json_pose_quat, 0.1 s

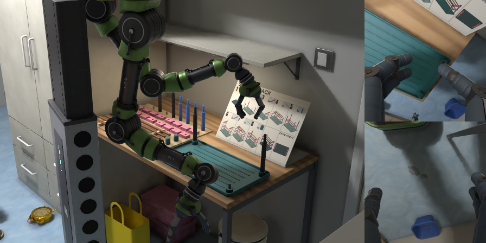R 153 -407 -21, 0 0 -100, 100 0 0, 126, tips 0 -75 146, 12 74 147, -12 74 147. L 600 -108 238, 5 3 -100, 64 -77 1, 38, tips 0 28 145, 12 -27 147, -12 -27 147. Base. Camera -502 -1652 1007, 42 82 -39, 89 -45 0
{"right": {"position": [0.153, -0.407, -0.021], "rotation": [0.000, 0.708, 0.707, 0.000], "gripper": 0.126, "thumb": [0.000, -0.075, 0.146], "index": [0.012, 0.074, 0.147], "middle": [-0.012, 0.074, 0.147]}, "left": {"position": [0.600, -0.108, 0.238], "rotation": [0.003, -0.939, -0.342, -0.030], "gripper": 0.038, "thumb": [0.000, 0.028, 0.145], "index": [0.012, -0.027, 0.147], "middle": [-0.012, -0.027, 0.147]}, "base": [0.000, 0.000, 0.000]}

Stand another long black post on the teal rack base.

{"left": {"position": [0.594, -0.031, 0.239], "rotation": [0.000, -0.918, -0.392, -0.052], "thumb": [0.000, 0.027, 0.145], "index": [0.012, -0.026, 0.147]}}
